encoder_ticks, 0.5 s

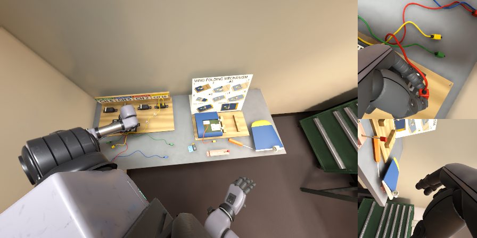R joints -40 17 137 153 31 161, 343 -267 205, 60 -62 -51, 78 60 17, 96, tips 15 -12 123, 26 105 124, 5 106 125, -16 106 122, -40 102 103. L joints -39 39 112 21 -107 -48, 49 530 110, -61 73 -30, 9 44 89, 0, tips 15 -37 124, 21 -58 126, 5 -45 64, -12 -43 56, -28 -40 52. Torso joints 716. Base. Head 46 69. Camera 199 40 873, 25 26 -93, 72 -70 0
1590,2244,3612,3784,2402,3877,96,15,-12,123,26,105,124,5,106,125,-16,106,122,-40,102,103,1607,2488,3321,2288,830,1502,0,15,-37,124,21,-58,126,5,-45,64,-12,-43,56,-28,-40,52,716,0,0,2048,2570,2829

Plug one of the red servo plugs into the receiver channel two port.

1590,2246,3612,3784,2402,3878,96,15,-12,123,26,105,124,5,106,125,-16,106,122,-40,102,103,1582,2419,3329,2136,846,1078,0,18,-46,121,20,-48,123,5,-44,63,-12,-43,56,-27,-39,51,716,0,0,2048,2570,2829
